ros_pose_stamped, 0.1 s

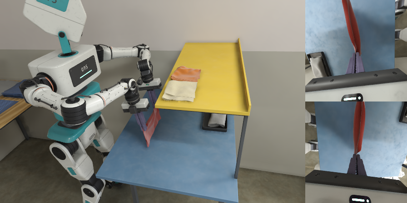R 455 -25 138, 18 4 -98, 98 7 18, 3. L 435 191 139, 19 -2 -98, -98 -8 -18, 2. Base. Camera 887 -815 841, -36 77 -52, 92 37 -9
right_pose: {position: {x: 0.4546, y: -0.0248, z: 0.1382}, orientation: {x: 0.678, y: 0.729, z: 0.076, w: 0.055}}
right_gripper: {position: 0.0029}
left_pose: {position: {x: 0.4352, y: 0.1913, z: 0.1386}, orientation: {x: -0.729, y: 0.678, z: -0.075, w: 0.056}}
left_gripper: {position: 0.0024}
base: {forward: 0.0000, left: 0.0000, turn_left: 0.000}

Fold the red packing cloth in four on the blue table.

right_pose: {position: {x: 0.4473, y: -0.0314, z: 0.1480}, orientation: {x: 0.712, y: 0.692, z: 0.087, w: 0.084}}
right_gripper: {position: 0.0050}
left_pose: {position: {x: 0.4460, y: 0.1838, z: 0.1480}, orientation: {x: -0.693, y: 0.711, z: -0.100, w: 0.074}}
left_gripper: {position: 0.0000}
base: {forward: 0.0001, left: 0.0000, turn_left: 0.000}
